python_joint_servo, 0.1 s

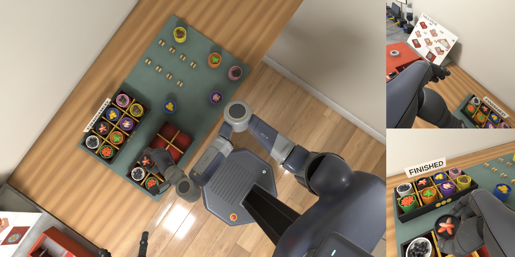R joints 1 70 -82 90 18 -95 138, 543 88 105, 44 46 -77, 72 -69 0, 31, tips 15 15 124, 15 77 126, 7 45 63, -10 42 56, -22 42 51. L joints 68 102 -32 120 75 -105 123, 436 246 412, 66 -45 -60, -53 -84 4, 96, tips 15 12 123, 21 -106 124, 4 -106 125, -13 -107 122, -28 -104 102. Torso joints 543. Camera 450 -70 1060, 2 -5 -100, -82 -57 1
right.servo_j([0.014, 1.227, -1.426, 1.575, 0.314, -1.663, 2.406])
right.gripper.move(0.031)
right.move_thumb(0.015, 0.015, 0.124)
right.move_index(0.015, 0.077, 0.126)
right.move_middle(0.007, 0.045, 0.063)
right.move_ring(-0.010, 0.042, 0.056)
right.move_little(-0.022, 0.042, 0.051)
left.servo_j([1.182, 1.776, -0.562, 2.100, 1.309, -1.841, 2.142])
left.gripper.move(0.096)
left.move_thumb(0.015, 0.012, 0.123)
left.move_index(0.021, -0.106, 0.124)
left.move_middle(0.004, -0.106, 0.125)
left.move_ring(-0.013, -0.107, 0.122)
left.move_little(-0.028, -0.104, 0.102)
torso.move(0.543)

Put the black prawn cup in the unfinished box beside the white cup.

right.servo_j([0.015, 1.201, -1.446, 1.565, 0.283, -1.643, 2.420])
right.gripper.move(0.016)
right.move_thumb(0.016, 0.028, 0.123)
right.move_index(0.016, 0.064, 0.124)
right.move_middle(0.007, 0.044, 0.063)
right.move_ring(-0.011, 0.042, 0.057)
